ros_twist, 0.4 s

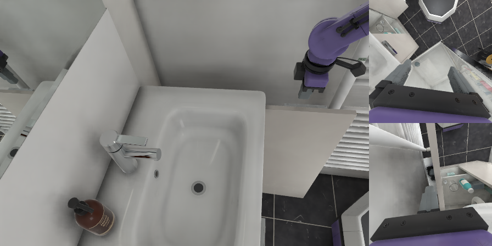R 220 -524 839, -4 -9 -100, 71 70 -9, 0. L 502 -14 1110, 0 0 -100, 0 100 0, 94. Camera 704 -252 1441, -21 -55 -81, -83 54 -15

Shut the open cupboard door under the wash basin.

right_twist: {linear: {x: -0.039, y: -0.038, z: -0.137}, angular: {x: -0.05, y: 0.03, z: 0.00}}
right_gripper: {position: 0.000}
left_twist: {linear: {x: 0.000, y: 0.000, z: 0.000}, angular: {x: 0.00, y: 0.00, z: 0.00}}
left_gripper: {position: 0.094}
